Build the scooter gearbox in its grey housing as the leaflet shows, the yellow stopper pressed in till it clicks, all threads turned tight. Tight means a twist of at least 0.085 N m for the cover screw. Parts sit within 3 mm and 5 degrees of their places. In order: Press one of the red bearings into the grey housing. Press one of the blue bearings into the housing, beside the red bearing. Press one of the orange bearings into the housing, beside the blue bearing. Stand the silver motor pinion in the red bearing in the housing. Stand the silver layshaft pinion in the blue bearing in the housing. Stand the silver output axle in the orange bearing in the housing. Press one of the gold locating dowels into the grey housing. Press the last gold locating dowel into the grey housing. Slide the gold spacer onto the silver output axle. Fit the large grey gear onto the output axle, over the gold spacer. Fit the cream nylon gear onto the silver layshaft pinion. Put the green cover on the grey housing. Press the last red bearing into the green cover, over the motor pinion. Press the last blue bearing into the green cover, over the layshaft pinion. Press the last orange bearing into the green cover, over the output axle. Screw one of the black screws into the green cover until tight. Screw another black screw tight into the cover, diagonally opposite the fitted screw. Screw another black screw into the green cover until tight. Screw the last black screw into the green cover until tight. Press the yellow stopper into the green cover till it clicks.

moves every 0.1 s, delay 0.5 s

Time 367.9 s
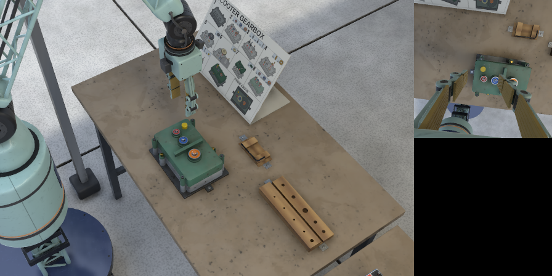C553 R479830538500600500555500417080e417647517

hold
hold
hold
hold
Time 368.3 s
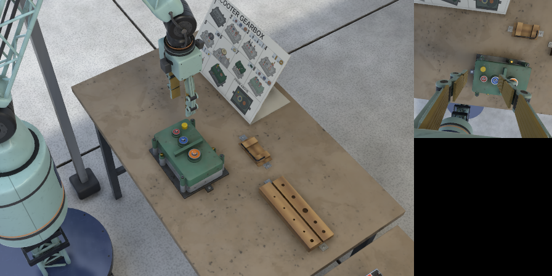C553 R479830538500600500555500417080e417647517

done
